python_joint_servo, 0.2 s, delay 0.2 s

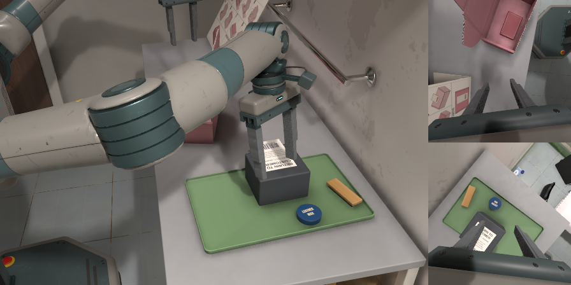R joints 116 39 -111 88 -79 90 -71, 676 -313 866, 7 -15 -99, -91 -42 0, 85. L joints 119 46 -107 88 110 -95 -42, 636 330 916, 0 0 -100, -99 -14 0, 60. Torso joints 472. Base. Camera 364 -959 1412, 22 79 -57, 96 -29 -4
right.servo_j([2.024, 0.684, -1.942, 1.528, -1.377, 1.572, -1.232])
right.gripper.move(0.085)
left.servo_j([2.078, 0.795, -1.864, 1.532, 1.917, -1.659, -0.726])
left.gripper.move(0.060)
torso.move(0.472)
base.move(0.000, 0.000, 0.000)

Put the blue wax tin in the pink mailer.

right.servo_j([1.933, 0.649, -1.967, 1.261, -1.418, 1.537, -1.337])
right.gripper.move(0.080)
left.servo_j([2.078, 0.796, -1.864, 1.534, 1.917, -1.659, -0.726])
